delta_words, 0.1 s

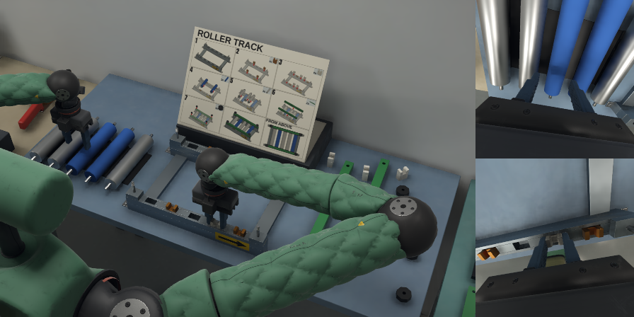R -70 1256 1063, 0 100 0, 90 0 -43, 29. L -489 1235 1357, 0 100 0, 90 0 -43, 57. Base. Camera 1322, -1 69 72, 100 1 0

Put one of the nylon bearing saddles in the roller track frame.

R right 0 tipaway 0 open 15 L right 0
